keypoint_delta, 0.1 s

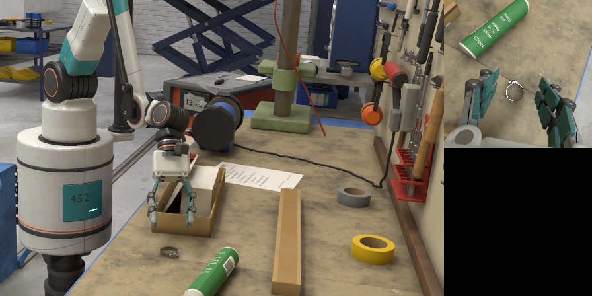R -80 527 1273, 10 79 -61, -99 0 -16, 70. Camera 1514, 2 27 96, 100 -7 0

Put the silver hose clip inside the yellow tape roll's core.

R506512498460500494539500507
